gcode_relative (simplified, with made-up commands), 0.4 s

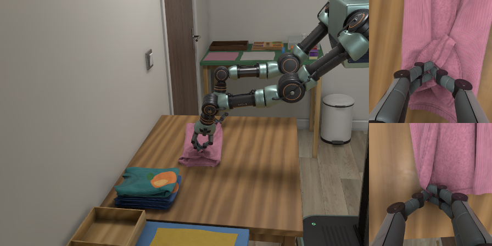R 631 -159 30, 10 14 -98, 99 2 11, 0, tips 0 -10 146, 12 2 147, -12 4 146. L 689 144 38, 25 -26 -93, -97 -9 -24, 0, tips 0 8 146, 12 -2 148, -12 -4 146. Base. Camera 488 1775 861, 15 -91 -39, -99 -13 -7

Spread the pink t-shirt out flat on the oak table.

T1 G91 G1 X-2.7 Y-1.2 Z-0.8 A0.0 B-3.4 C-0.6 S1.2
T1 M100 (thumb) 0.0 -30.8 12.6
T1 M100 (index) 0.0 30.2 9.0
T1 M100 (middle) 0.0 28.0 8.4
T2 G91 G1 X3.8 Y0.2 Z-4.8 A0.0 B0.0 C0.0 S0.3
T2 M100 (thumb) 0.0 32.3 11.9
T2 M100 (index) 0.0 -32.3 9.5
T2 M100 (middle) 0.0 -28.4 7.8
